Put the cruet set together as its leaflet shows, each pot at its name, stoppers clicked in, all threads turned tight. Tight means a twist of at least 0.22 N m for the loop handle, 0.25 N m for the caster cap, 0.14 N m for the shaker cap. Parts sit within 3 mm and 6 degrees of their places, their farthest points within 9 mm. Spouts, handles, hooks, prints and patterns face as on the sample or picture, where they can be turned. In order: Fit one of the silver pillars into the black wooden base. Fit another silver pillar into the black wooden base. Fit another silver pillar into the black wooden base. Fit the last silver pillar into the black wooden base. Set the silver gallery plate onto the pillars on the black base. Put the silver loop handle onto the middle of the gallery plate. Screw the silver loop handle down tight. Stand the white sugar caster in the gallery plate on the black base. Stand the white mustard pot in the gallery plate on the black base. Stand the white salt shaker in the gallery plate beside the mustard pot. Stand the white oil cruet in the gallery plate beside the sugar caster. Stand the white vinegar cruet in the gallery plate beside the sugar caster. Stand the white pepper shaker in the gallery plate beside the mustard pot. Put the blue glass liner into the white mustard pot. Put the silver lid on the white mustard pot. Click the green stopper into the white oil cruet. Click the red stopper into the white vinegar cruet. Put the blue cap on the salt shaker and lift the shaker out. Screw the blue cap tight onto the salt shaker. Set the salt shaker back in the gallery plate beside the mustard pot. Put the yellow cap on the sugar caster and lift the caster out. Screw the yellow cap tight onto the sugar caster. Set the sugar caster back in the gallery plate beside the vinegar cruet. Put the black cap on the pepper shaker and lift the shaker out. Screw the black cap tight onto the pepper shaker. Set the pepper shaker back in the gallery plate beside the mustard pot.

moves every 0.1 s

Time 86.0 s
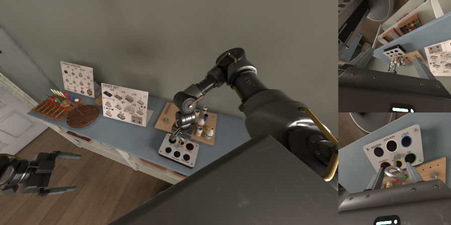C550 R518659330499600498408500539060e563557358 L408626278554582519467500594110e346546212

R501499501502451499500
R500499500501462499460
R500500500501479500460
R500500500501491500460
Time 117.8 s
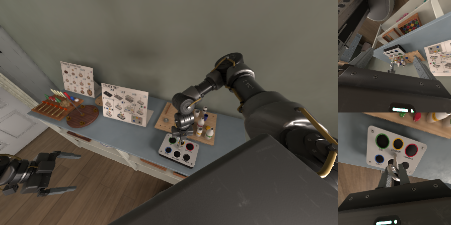C550 R518661330500600500599500512022e563561358 L408627278554582519467500594110e346546213

R501502501500511500500
R501502501500519500500
R501502501500525500506
R501502501500524500500
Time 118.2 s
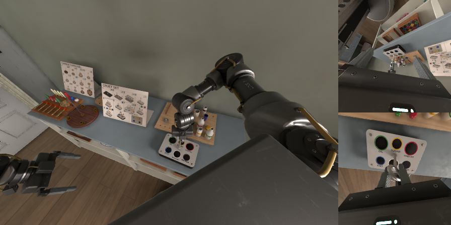C550 R518661330500600500600500497024e563561358 L408627278554582519467500594110e346546213

R502502500500518500506
R502502500500511500506
hold
R502502499500506500506
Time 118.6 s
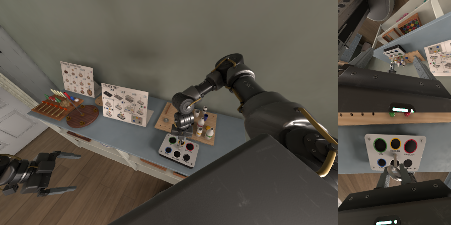C550 R518661331500600500599500486027e563562358 L408627278554582519467500594110e346546212

hold
hold
hold
R502502499500505500510
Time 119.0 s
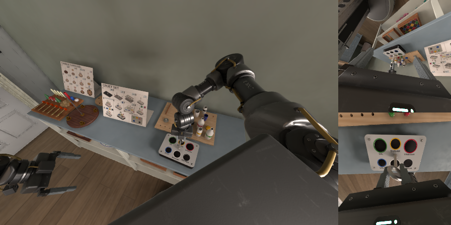C550 R518661331500600500599500485028e563562358 L408627278554582519467500594110e346546212

R502502499500505500509
hold
hold
R500497500
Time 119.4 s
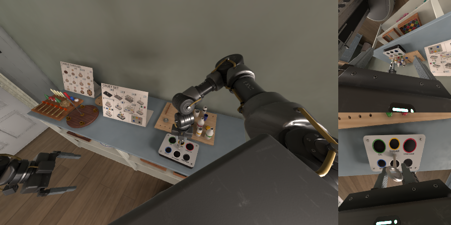C550 R518661330500600500598500481037e563562358 L408627278554582519467500594110e346546212

R500491500
R500484500
R500478500
R500475500
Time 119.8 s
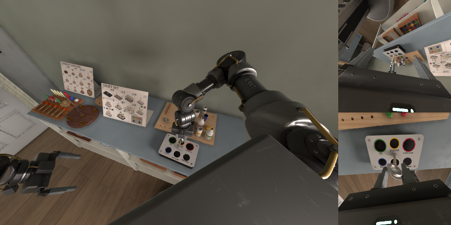C550 R518656330500600500598500481037e564558358 L408627278554582519467500594110e346546212

R500474500e500476501
R502475502
R505477504499502500500
R512486509498506500503
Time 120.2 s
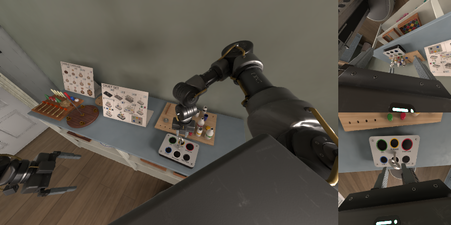C550 R519646331500600500598500480037e566550358 L408627278554582519467500594110e346546213

R520499515497511501500
R529512521496515501505
R535521526494518502500
R538526529494520502503
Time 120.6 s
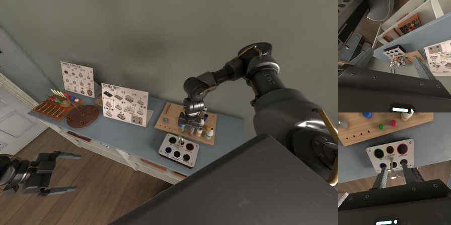C550 R529649339498600494592500462042e583552355 L408627278554582519467500594110e346546213

R538527530495520503500
R538527530495520504503e544512481
R537526530495520504500
R536525530496520504500
